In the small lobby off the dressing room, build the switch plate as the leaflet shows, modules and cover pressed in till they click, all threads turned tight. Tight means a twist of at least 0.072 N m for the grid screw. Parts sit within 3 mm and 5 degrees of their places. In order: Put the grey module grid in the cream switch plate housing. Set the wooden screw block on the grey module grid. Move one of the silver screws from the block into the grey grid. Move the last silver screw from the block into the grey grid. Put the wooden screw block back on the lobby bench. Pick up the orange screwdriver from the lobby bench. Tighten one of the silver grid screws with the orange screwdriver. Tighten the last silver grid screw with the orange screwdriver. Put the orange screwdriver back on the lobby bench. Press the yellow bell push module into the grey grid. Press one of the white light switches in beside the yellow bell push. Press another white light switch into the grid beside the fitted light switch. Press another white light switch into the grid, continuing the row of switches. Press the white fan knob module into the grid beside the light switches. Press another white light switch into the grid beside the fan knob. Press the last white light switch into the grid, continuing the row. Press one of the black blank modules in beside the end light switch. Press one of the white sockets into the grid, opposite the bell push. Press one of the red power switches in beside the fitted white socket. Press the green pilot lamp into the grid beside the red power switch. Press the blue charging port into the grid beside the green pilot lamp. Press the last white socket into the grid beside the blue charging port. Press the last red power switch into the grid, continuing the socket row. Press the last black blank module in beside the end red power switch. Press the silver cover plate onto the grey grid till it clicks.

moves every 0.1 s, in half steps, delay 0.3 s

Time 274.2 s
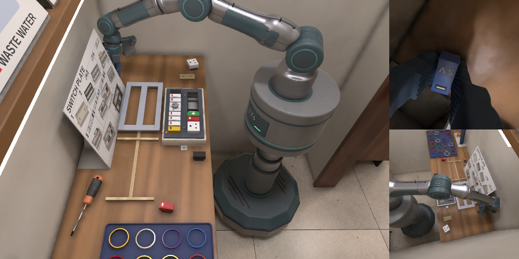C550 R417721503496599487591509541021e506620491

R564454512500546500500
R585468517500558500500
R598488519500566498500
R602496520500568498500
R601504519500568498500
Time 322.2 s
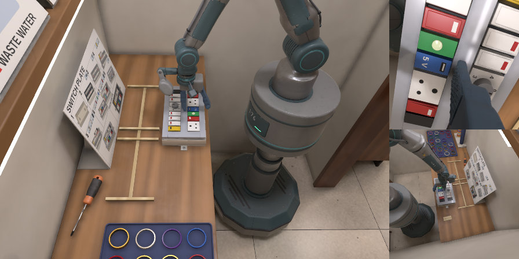C550 R497709450501600500400501497076e545564458

R502514500
hold
hold
R502502500
R502490500
R504478500500496500500
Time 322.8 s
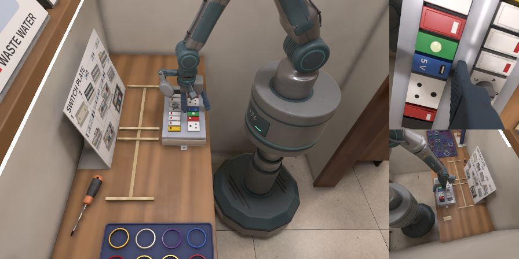C550 R497711450500600500400500497076e544564458

R508464500500488500507
R518442501500462500500
R526422502500436500513
R532416501500424500500
R529422500500428500500
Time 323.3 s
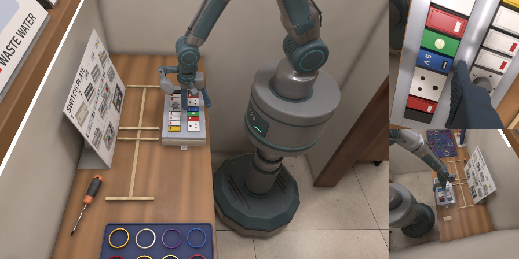C550 R498704450500600500401500485079e550560459

R520442500500444500500
R513462501501464498500
R507482500500484497500
hold
R503498500500500500500
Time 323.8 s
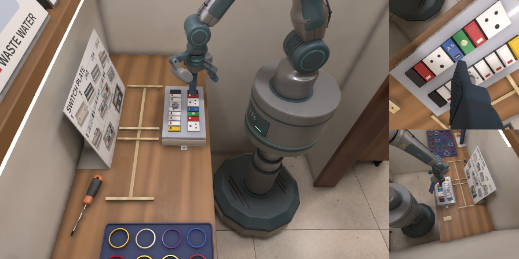C550 R504687450499600500424500435089e568552461

hold
R503498500
hold
hold
hold
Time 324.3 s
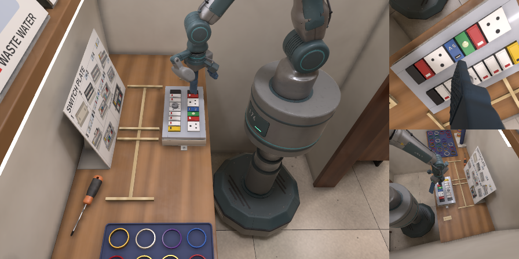C550 R505686450500600500425500434089e568552462

hold
hold
hold
hold
hold
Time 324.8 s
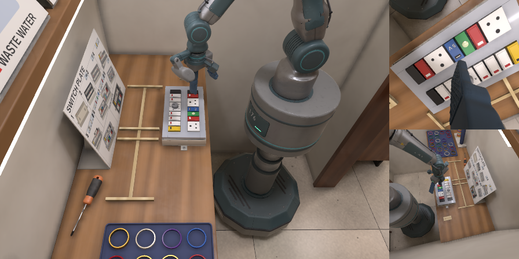C550 R505686450500600500425500434089e568552462

hold
hold
hold
hold
hold
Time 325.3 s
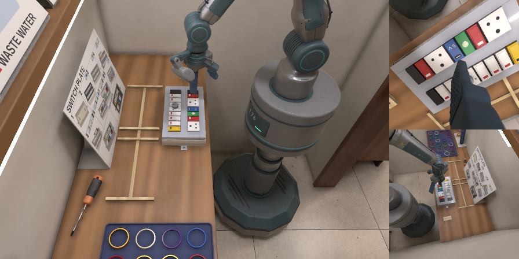C550 R505686450500600500425500434089e568552462

done
